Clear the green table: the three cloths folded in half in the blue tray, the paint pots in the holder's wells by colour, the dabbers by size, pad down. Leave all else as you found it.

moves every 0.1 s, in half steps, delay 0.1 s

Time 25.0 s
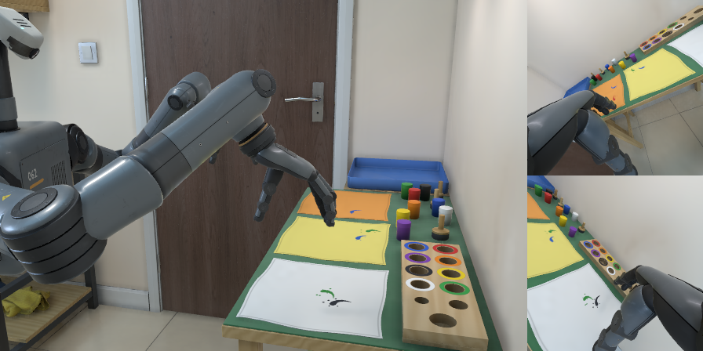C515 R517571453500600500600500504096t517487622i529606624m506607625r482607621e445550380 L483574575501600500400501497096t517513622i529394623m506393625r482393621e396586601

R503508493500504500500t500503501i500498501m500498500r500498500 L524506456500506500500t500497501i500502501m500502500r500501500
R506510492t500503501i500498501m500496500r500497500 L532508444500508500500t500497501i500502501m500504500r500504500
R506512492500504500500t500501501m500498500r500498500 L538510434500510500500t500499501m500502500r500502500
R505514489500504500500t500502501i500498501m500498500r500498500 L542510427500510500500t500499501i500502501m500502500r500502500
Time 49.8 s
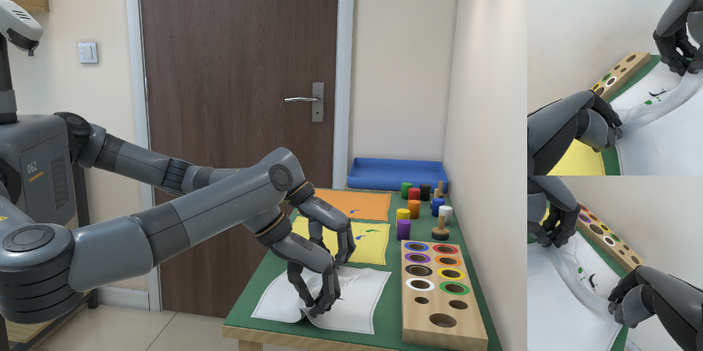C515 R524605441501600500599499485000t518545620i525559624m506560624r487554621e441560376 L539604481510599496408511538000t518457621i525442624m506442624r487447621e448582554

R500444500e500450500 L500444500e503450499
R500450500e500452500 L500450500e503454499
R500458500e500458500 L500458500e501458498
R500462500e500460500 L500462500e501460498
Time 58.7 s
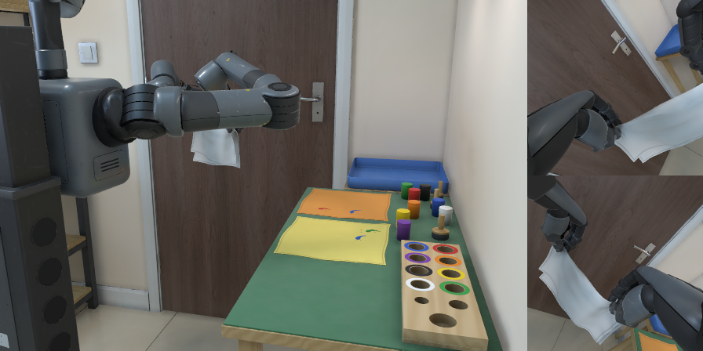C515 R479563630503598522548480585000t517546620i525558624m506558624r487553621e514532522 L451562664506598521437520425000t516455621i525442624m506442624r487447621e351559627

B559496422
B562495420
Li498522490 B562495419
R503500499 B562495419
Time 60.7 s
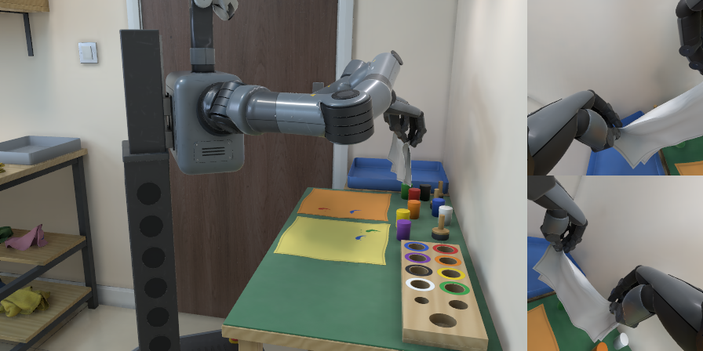C515 R600563580518598513596480522000t517546620i525558624m506558624r487553621e544532482 L606562623520598510402520497000t515455620i524443624m506442624r487447621e511559672

hold
L500500500
hold
hold
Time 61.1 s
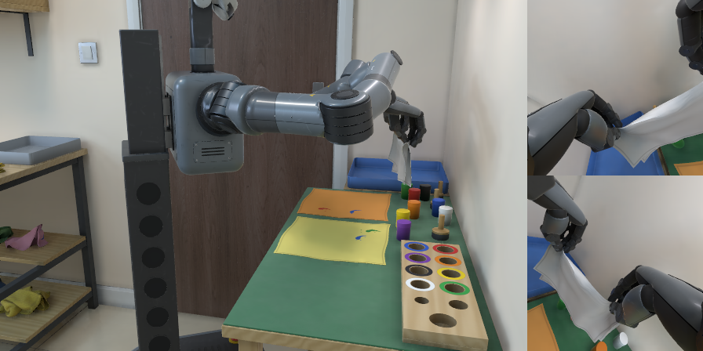C515 R600563579518598513596480521000t517546620i525558624m506558624r487553621e544532481 L607562623520598510402520497000t514455620i524443624m506442624r487447621e511559672

hold
hold
B500500500
hold
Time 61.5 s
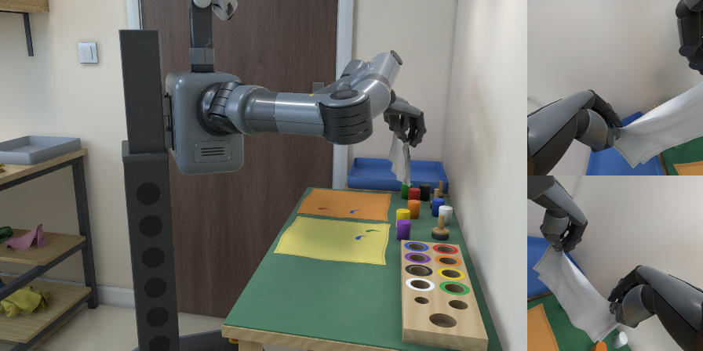C515 R600563579518598513596480521000t517546620i525558624m506558624r487553621e544532481 L607562622520598510402520497000t514455620i524443624m506442624r487447621e512559672

hold
hold
hold
hold
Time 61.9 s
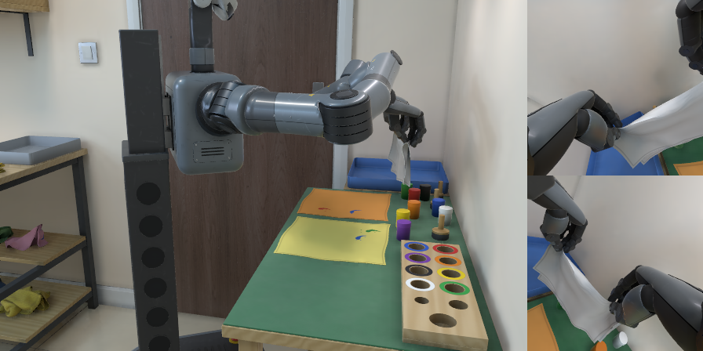C515 R600563579518598513596480521000t517546620i525558624m506558624r487553621e543532481 L606562622520598510402520497000t514455620i524443624m506442624r487447621e512559672

hold
hold
hold
hold
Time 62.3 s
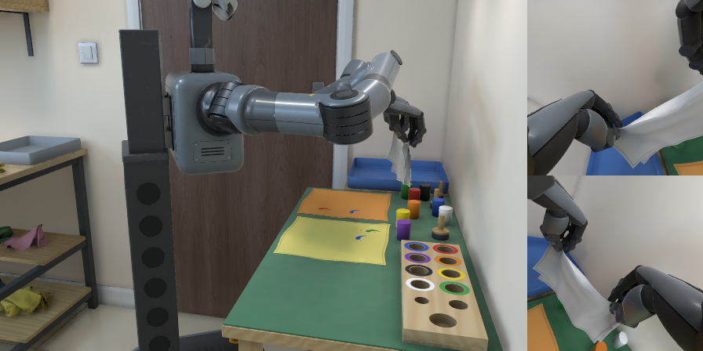C515 R600563579518598513596480521000t517546620i525558624m506558624r487553621e544532481 L606562622520598510402520497000t514455620i524443624m506442624r487447621e512559672

hold
hold
hold
hold
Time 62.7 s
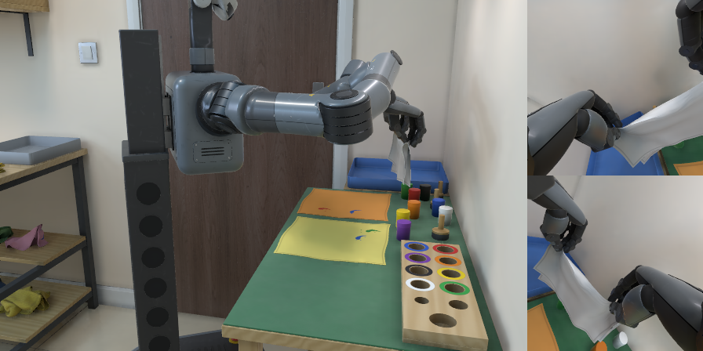C515 R600563579518598513596480521000t517546620i525558624m506558624r487553621e544532481 L606562622520598510402520497000t514455620i524443624m506442624r487447621e512559672

R500500504 L503500503
R505500509 L505500509
R508500517 L508500517
R512500523 L514500524
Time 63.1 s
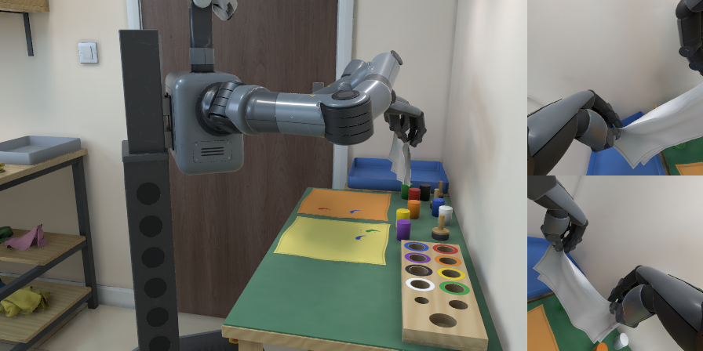C515 R601563580518598513596480521000t517546620i525558624m506558624r487553621e544532482 L607562624520598510402520497000t514455620i524443624m506442624r487447621e511559672

R514500533 L518500532
R520500539 L524500539
R523500547500502500500 L530500546
R527500553 L531500553
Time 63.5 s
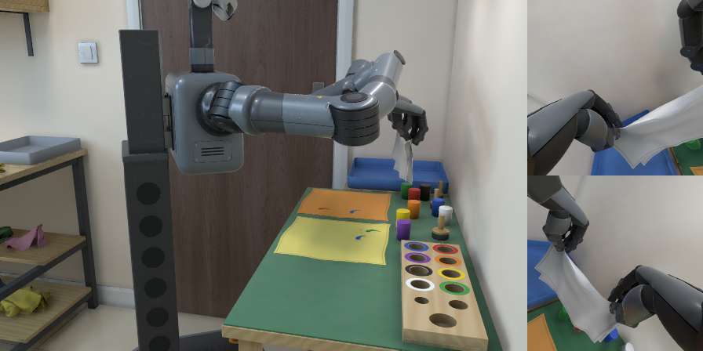C515 R604563588518598513596480521000t517546620i525558624m506558624r487553621e549534489 L612562631520598510402520497000t514455620i524443624m506442624r487447621e511558674

R529500559 L534500557
R530500560 L536500558
R530500560 L536500558499502497500
R530500560501502498500 L535498559
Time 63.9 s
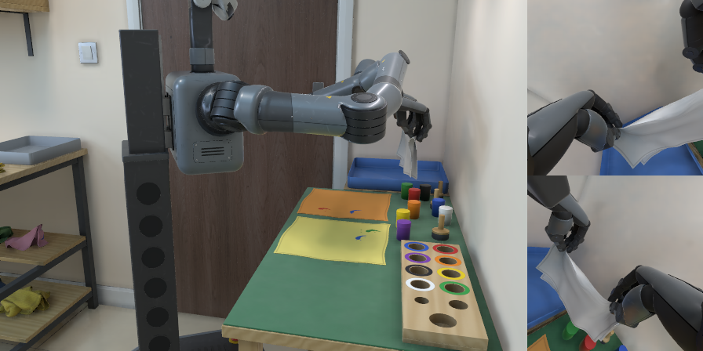C515 R611563600518598512596480520000t517546620i525558624m506558624r487553621e555536501 L620563643520598509402520497000t514455620i524443624m506442624r487447621e511556675

R529500559 L535500559
R528498561 L535500559
R530498560 L536500558
R530500560 L536500558
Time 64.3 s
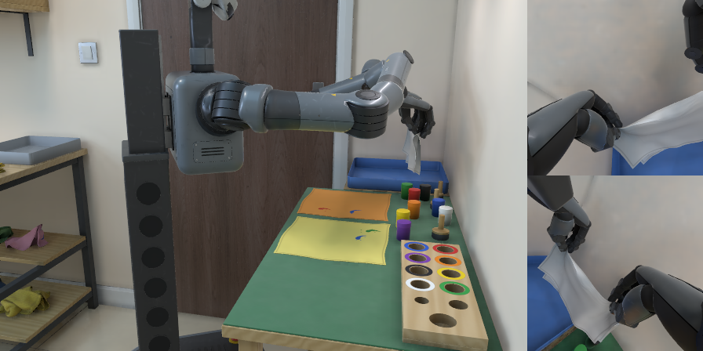C515 R617563614518598512596480520000t517546620i525558624m506558624r487553621e559535515 L628562656520598509402521498000t514455620i524443624m506442624r487447621e512553675

R529500559501502498500 L534500557
R527502558 L535500555
R525508551 L533506550501502498500
R524514544 L528514545
